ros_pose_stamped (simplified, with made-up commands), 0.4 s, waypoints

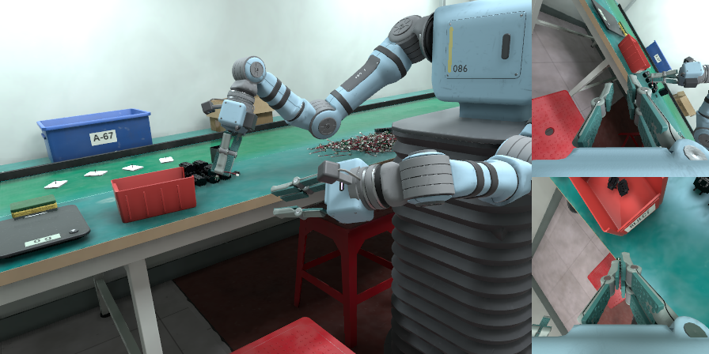R 542 -330 835, 46 7 -89, -63 -68 -37, 1. L 567 -40 833, 37 -88 -28, -50 -45 74, 22. Camera 920 484 1068, -50 -82 -29, -84 54 -8
right_pose: {position: {x: 0.5421, y: -0.3299, z: 0.8353}, orientation: {x: -0.894, y: 0.379, z: -0.203, w: 0.123}}
right_gripper: {position: 0.0005}
left_pose: {position: {x: 0.5670, y: -0.0400, z: 0.8334}, orientation: {x: 0.792, y: -0.114, z: 0.309, w: 0.514}}
left_gripper: {position: 0.0220}

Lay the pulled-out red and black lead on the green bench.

right_pose: {position: {x: 0.5040, y: -0.3835, z: 0.8110}, orientation: {x: -0.920, y: 0.308, z: -0.240, w: 0.030}}
right_gripper: {position: 0.0000}
left_pose: {position: {x: 0.5671, y: -0.0401, z: 0.8335}, orientation: {x: 0.792, y: -0.114, z: 0.310, w: 0.514}}
